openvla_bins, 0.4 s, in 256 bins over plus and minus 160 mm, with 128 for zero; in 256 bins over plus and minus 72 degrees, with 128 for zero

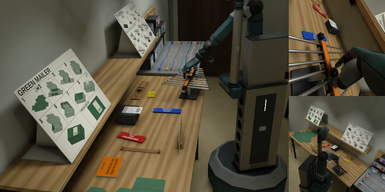R 297 -131 2143, -6 78 62, -96 13 -26, 23, tips 15 22 124, 14 76 127, 7 44 74. Base. Camera 1025, -7 -89 -45

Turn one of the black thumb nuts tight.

129 127 129 142 111 120 60 128 128 128 128 128 128 128 128 128 128 128 128
